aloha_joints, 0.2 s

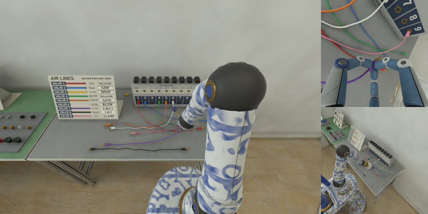R joints -7 19 0 141 46 -19 36, 488 -6 941, 56 -17 -81, 13 -95 28, 9, tips 0 -14 132, 7 4 130, -13 7 132. Torso joints 571. Base. Head 0 48. Camera 19 151 1594, 67 0 -74, 0 -100 0
[-0.116, 0.337, 0.008, 2.456, 0.810, -0.330, 0.624, 0.06, 0.000, -0.014, 0.132, 0.007, 0.004, 0.130, -0.013, 0.007, 0.132, 0.571, 0.000, 0.000, 0.000, -0.001, 0.837]

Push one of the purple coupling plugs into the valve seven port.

[0.098, 0.451, 0.175, 2.405, 0.356, -0.487, 0.838, 0.00, 0.000, -0.005, 0.125, 0.005, 0.002, 0.129, -0.002, -0.003, 0.122, 0.571, 0.000, 0.000, 0.000, -0.002, 0.837]
